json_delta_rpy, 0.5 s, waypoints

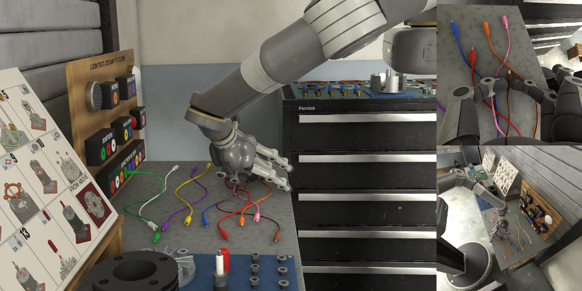R 473 -62 17, -23 -62 -75, -97 17 16, 3, tips 0 -15 158, 30 95 176, 0 11 161, -30 98 174. Base. Camera 274 1131 411, 22 -94 -24, -97 -22 -3

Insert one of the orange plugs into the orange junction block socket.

{"arm": {"position": {"x": -3.2, "y": 0.4, "z": -6.6}, "rotation": {"roll": -0.4, "pitch": -1.8, "yaw": -0.1}, "grip": 0.11, "thumb": {"thumb_x": 0.0, "thumb_y": -7.3, "thumb_z": 0.0}, "index": {"index_x": 0.0, "index_y": 10.5, "index_z": -6.0}, "middle": {"middle_x": 0.0, "middle_y": 7.6, "middle_z": 0.0}, "ring": {"ring_x": 0.0, "ring_y": 7.7, "ring_z": -3.5}}, "base": {"forward": -0.1, "left": 0.0, "turn_left": 0.0}}
